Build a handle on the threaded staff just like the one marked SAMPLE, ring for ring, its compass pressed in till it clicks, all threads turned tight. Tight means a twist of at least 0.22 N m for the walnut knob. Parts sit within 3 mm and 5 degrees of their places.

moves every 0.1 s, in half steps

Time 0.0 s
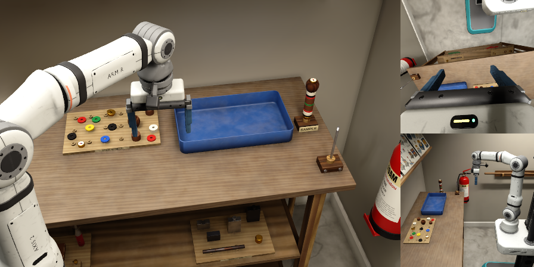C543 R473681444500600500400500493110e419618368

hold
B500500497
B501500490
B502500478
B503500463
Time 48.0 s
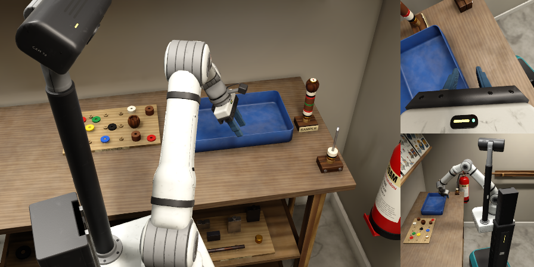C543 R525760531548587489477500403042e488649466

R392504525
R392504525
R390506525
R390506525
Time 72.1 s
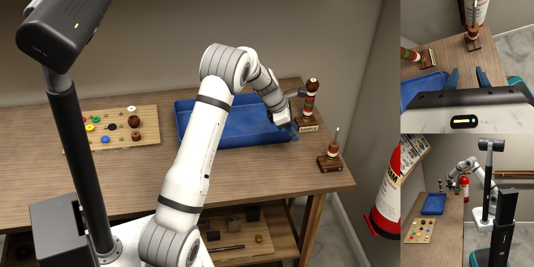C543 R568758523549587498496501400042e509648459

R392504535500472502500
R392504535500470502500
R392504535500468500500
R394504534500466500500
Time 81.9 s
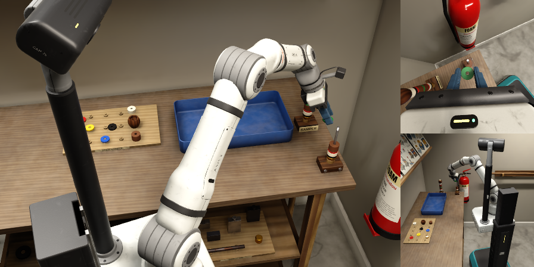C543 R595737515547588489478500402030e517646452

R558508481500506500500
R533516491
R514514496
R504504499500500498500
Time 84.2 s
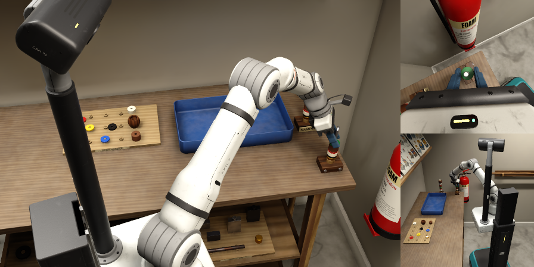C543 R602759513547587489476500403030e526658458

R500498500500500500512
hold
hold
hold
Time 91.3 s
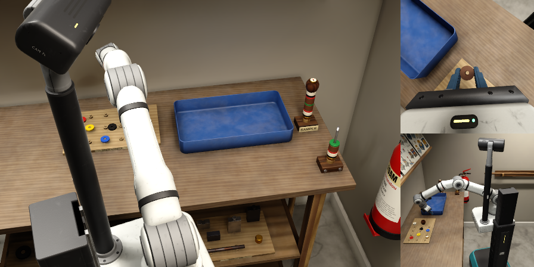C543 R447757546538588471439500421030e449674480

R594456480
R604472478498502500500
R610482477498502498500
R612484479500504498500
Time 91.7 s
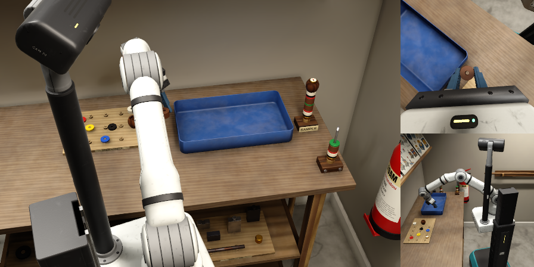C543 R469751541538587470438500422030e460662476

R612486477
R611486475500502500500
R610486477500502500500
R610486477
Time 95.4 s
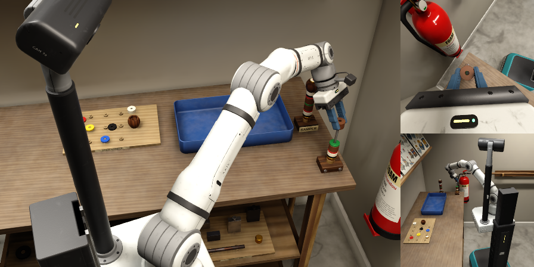C543 R601742513535587466431500428030e527663461

R500540500
R500552500
R500556500
R500550500502500502500
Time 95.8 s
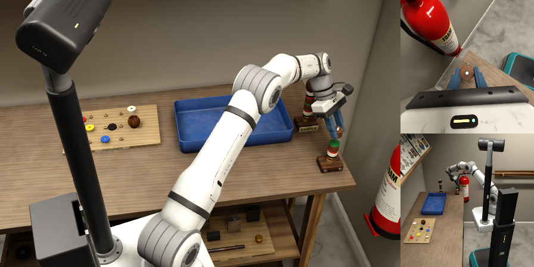C543 R601751513535587466431500428030e528666463

R500540500
R500526500
R500512500
hold
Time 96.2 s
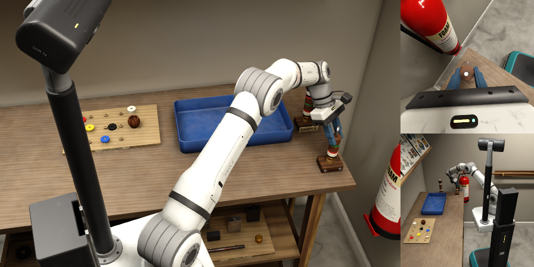C543 R601758513534588467430500428030e530668464

R500500500
hold
R500500500500500500512
hold
hold
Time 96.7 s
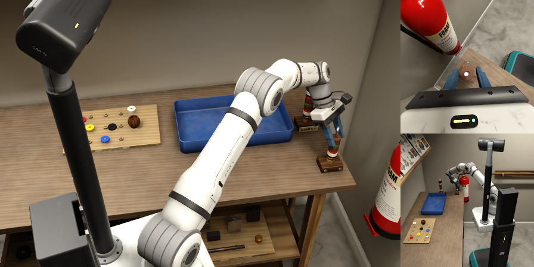C543 R601758513534588467430500428042e530668464

hold
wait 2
R487496510
R473494524
R454488541500504500500
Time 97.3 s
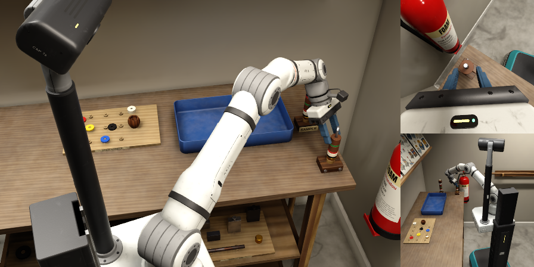C543 R598757516534588467430500428042e528668465

R437488552500508500500
R415490555500516500500
R398494548500524500500
R388498537500530500500
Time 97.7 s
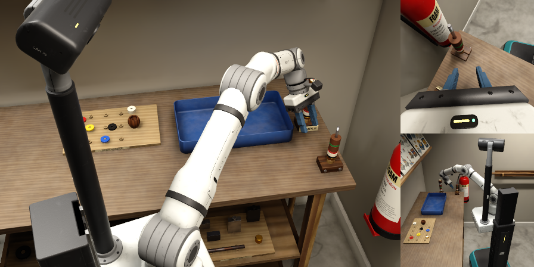C543 R583755526531588464423500436042e521671471

R385502530498534500500
R383506526498536500500
R383506526500538500500
R384504524500538502500
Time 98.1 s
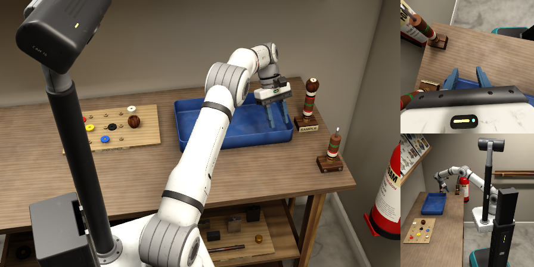C543 R555756532520588456408501461042e512672477

R388504523500540502500
R392506523500540502500
R394506524500540502500
R396504522500540502500
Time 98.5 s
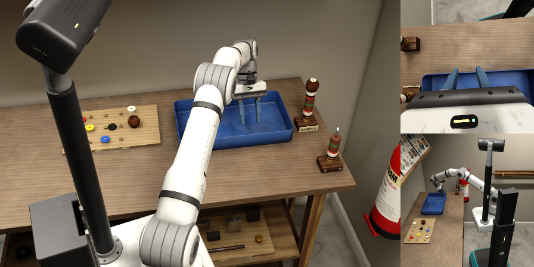C543 R533757537506588453401500488042e504675481

R398504522500540500500
R400504523500540500500
R402504523500540502500
R404504523500540502500
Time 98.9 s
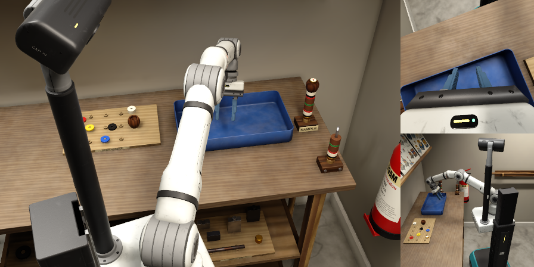C543 R512758542492588453401500517042e498677484

R404504521500540502500
R404504521500540502500
R406504522500540502500
R408504522500540500500
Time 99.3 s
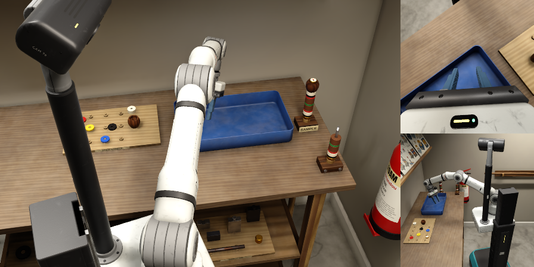C543 R492759547479588457410500544042e492677485

R406504522500540500500
R406502522500540502500
R406502522502540502500
R406504522502540500500
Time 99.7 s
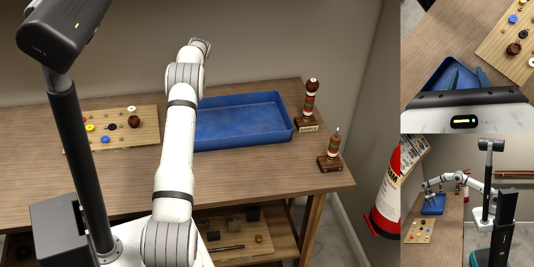C543 R473760552468588465427500568042e485676485

R404504523500540500500
R405504525500538502500
R405502525500538502500
R405502525502540502500
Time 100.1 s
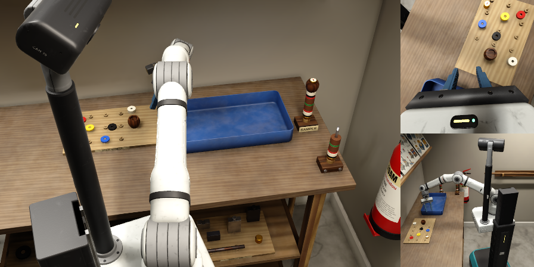C543 R453761557459588475449501586042e478675485

R400504523502540500500
R399504526500540500500
R397504526500540502500
R395504526500540502500
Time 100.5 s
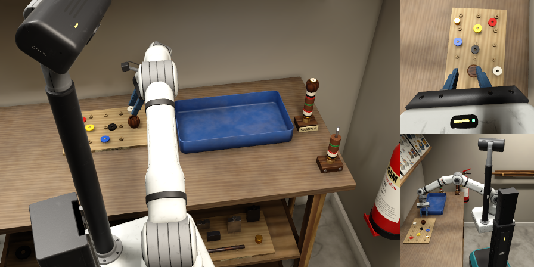C543 R432762562453588488476501597042e469673484

R393504526502540500500
R389504527502538500500
R387504527500538502500
R385504530500536502500
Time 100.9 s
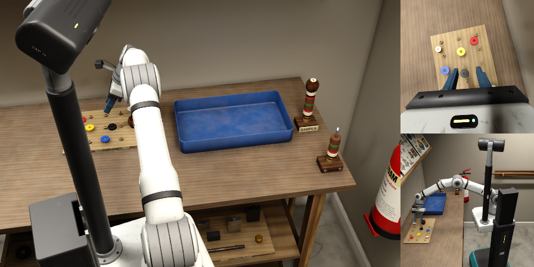C543 R412763567452588499500501600042e458675483

R385506530502536500500
R389510527502532500500
R397518526500528500500
R424540520500522500500
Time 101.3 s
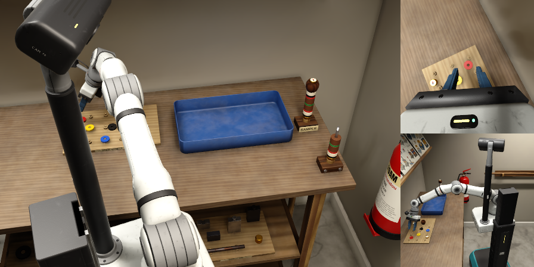C543 R386766573454588511525501597042e445684483

R451558513502514502500
R479556505502506502500
R494542503
R500524502
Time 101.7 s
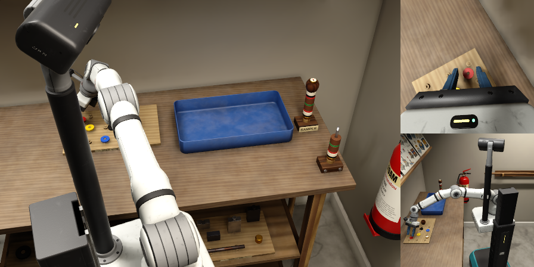C543 R382776575454588514529500596042e441692485

hold
hold
hold
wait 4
R500510502500508500500
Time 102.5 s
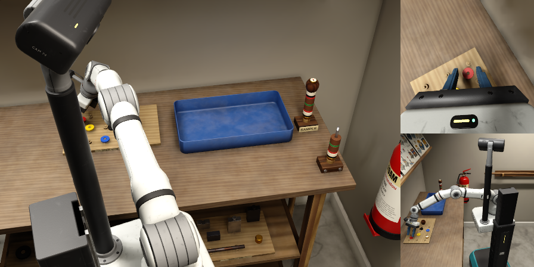C543 R382777575454588514529500596042e441693485

R500520502500516500500
R500528502
R500526500500504500500
R500518500
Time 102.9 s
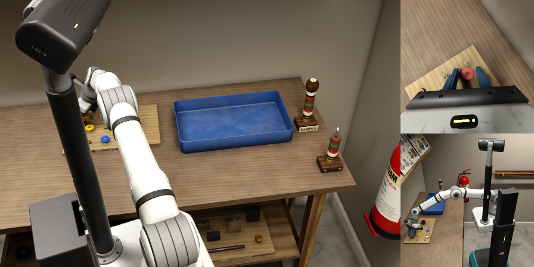C543 R382782575455588517536500593042e441694485

R500506500
hold
R500500500500500500460
R500500500500500500460
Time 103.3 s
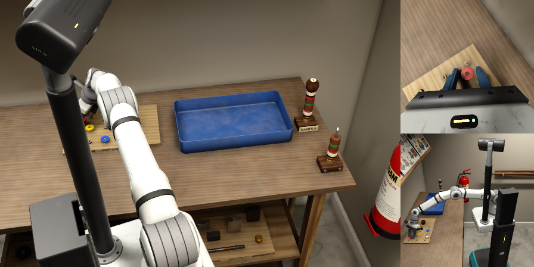C543 R382782575455588517536500593042e441695485

R500500500500500500460
R500500500500500500462
hold
hold
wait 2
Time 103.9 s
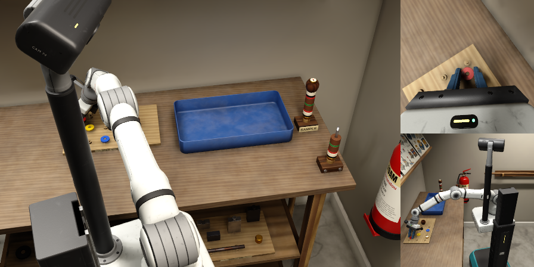C543 R382782575455588517536500593030e440695485

R500484500
R502466500
R502440498500496500500
R506422497500492500500
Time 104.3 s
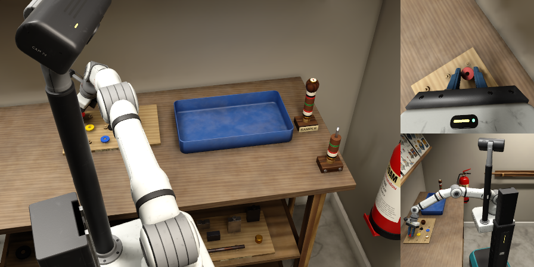C543 R382776575455588517535500594030e441691484

R519410493500484500500
R537410488500480500500
R562422482500476500500
R581440475500472500500
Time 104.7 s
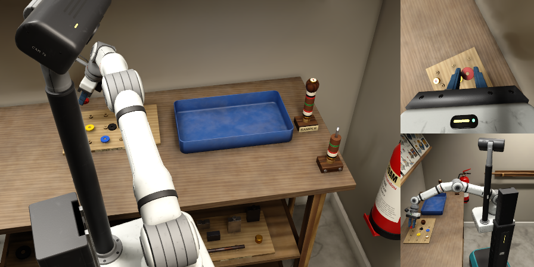C543 R390758573453587511523500597030e446679482

R599460471500470500500
R607478470498468498500
R612488467498466498500
R612490467498464498500
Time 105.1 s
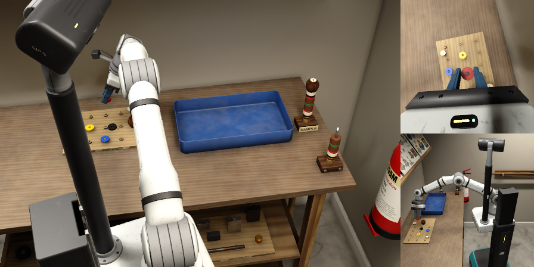C543 R414752565452588499497500600030e458670480

R614490466500462500500
R614492466500462500500
R612492467500460500500
R610490467500460498500
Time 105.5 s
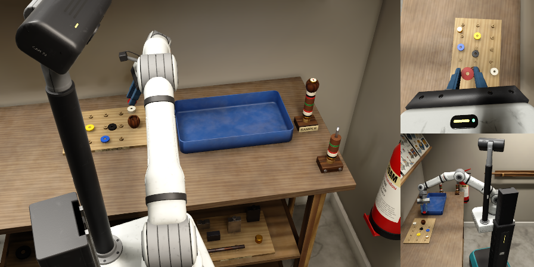C543 R437750558454587486470499595030e469665480

R610492467498460498500
R609494469498460498500
R609494469500460498500
R607492470500460498500
